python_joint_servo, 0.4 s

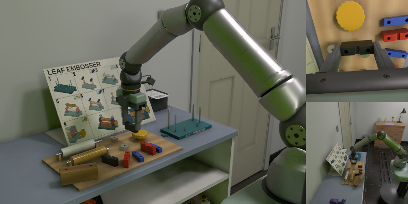R joints -6 44 -4 82 4 53 88, 644 39 89, 1 0 -100, -100 -5 -1, 57. Torso joints 502. Base. Camera -312 778 576, 71 -63 -32, -66 -75 0
arm.servo_j([-0.113, 0.776, -0.076, 1.439, 0.067, 0.924, 1.544])
arm.gripper.move(0.057)
torso.move(0.502)
base.move(0.000, 0.000, 0.000)

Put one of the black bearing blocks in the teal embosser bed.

arm.servo_j([0.050, 0.696, -0.067, 1.406, 0.055, 1.042, 1.418])
arm.gripper.move(0.047)
